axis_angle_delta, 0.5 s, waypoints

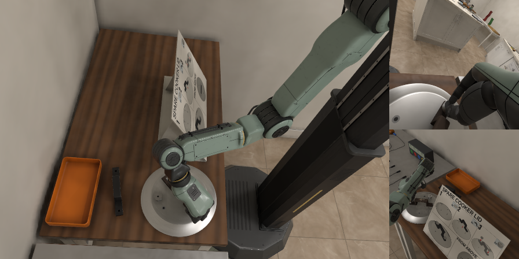R 387 270 928, 0 0 -100, -77 64 0, 0, tips 20 43 149, 22 69 150, 8 53 90, -14 49 80. Base. Camera 499 588 1862, -9 -55 -83, -99 -3 13

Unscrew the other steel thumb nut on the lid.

position: -0.1 0.0 0.4; rotation: -0.01 0.00 -1.00 24.3; gripper: 0.2; thumb: -0.1 0.0 0.0; index: -0.1 0.5 0.1; middle: 0.0 0.0 0.0; ring: 0.0 -0.1 0.0
base: 0.0 0.0 0.0
